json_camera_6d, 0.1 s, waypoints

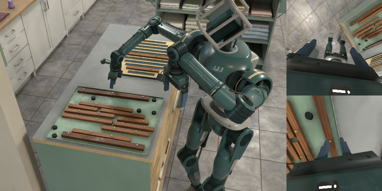R -186 -67 2023, -18 73 66, 23 -61 75, 35. L 127 1 1345, 1 78 63, -50 -54 68, 110. Base. Camera 1297, -1 -78 -63
{"right": {"position": [-0.186, -0.067, 2.023], "rotation": [-0.955, -0.290, 0.061, 0.235, -0.615, 0.753], "gripper": 0.035}, "left": {"position": [0.127, 0.001, 1.345], "rotation": [-0.868, 0.321, -0.378, -0.496, -0.542, 0.678], "gripper": 0.110}, "base": [0.000, 0.000, 0.000]}

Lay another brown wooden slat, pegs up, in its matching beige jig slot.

{"right": {"position": [-0.201, -0.049, 2.002], "rotation": [-0.955, -0.289, 0.061, 0.235, -0.620, 0.748], "gripper": 0.035}, "left": {"position": [0.127, 0.001, 1.345], "rotation": [-0.868, 0.321, -0.378, -0.496, -0.543, 0.678], "gripper": 0.110}, "base": [0.000, 0.000, -0.001]}
